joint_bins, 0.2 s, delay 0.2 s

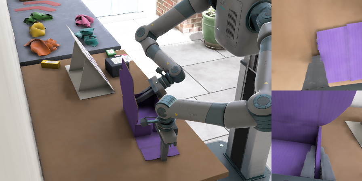R joints 52 25 -108 119 -15 -99 106, 552 -78 32, 87 -4 -50, -5 -100 0, 9. L joints 59 54 -82 103 71 -75 47, 543 322 13, -1 -6 -100, -5 -100 6, 0. Torso joints 761. Base. Camera 937 1271 959, -24 -82 -52, -96 29 -1

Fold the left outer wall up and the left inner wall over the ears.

128 128 128 128 128 128 128 8 122 134 138 122 159 139 103 24 128 128 128 128
